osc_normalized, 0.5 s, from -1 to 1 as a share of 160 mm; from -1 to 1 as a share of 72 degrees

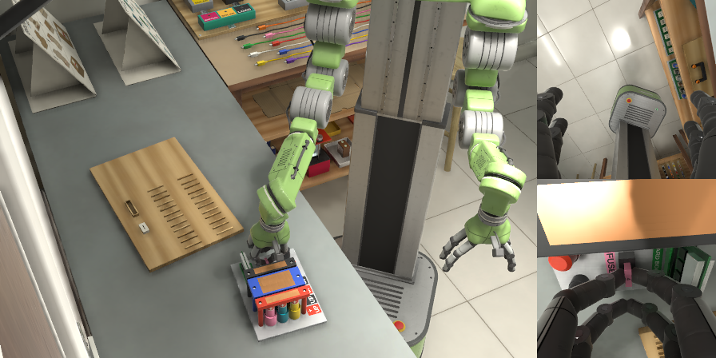R 530 -228 47, -12 -16 -98, 57 -82 6, 0, tips 18 -6 145, 18 10 146, -18 5 145, -18 -5 145. L 489 275 160, 0 0 -100, 31 -95 0, 126, tips 18 74 147, 18 -74 147, -18 -74 147, -18 74 147. Base. Camera 1603 145 1415, -68 -23 -70, -31 95 -1

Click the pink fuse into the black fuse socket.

[0.025, 0.002, 0.085, -0.004, -0.010, 0.001, 1.00, 0.000, 0.000, 0.000, 0.000, 0.000, 0.000, 0.000, 0.000, 0.000, 0.000, 0.000, 0.000, 0.007, -0.003, -0.003, 0.000, 0.000, 0.000, -1.00, 0.000, 0.000, 0.000, 0.000, 0.000, 0.000, 0.000, 0.000, 0.000, 0.000, 0.000, 0.000, 0.000, 0.000, 0.000]
